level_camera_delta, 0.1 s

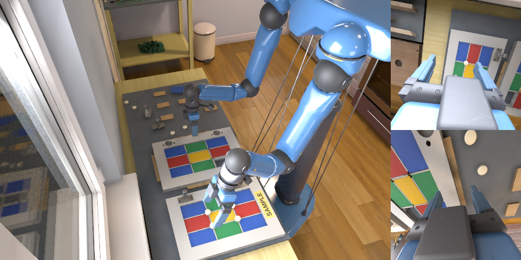R -27 1077 1044, 1 100 -5, -21 5 98, 70. L 44 915 501, -32 92 -23, -29 14 95, 94. Base. Camera 1152, -1 72 69, 100 1 0

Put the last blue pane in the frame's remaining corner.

R486497561501503501500 L500500500500500500500 B500500500
